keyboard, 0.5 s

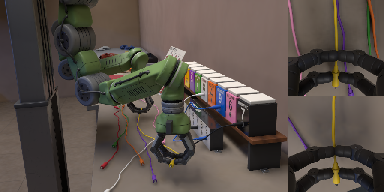R 65 393 793, 0 100 -1, 95 0 -32, 0, tips 18 -8 131, 18 5 132, -18 11 130, -18 -11 130. L -36 422 1372, 0 100 0, -98 0 18, 0, tips 19 7 130, 18 -3 129, -18 -11 130, -18 11 130. Base. Camera 447, -1 24 97, 100 5 0

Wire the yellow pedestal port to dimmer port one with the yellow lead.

R> d21 r42 w107 q19 thumb 0 2 -2 index 0 -4 -4 middle 0 -4 -3 ring 0 4 -4 L> d42 r31 w15 e12 thumb -1 -3 -3 index 0 3 -3 middle 0 4 -3 ring 0 -4 -3
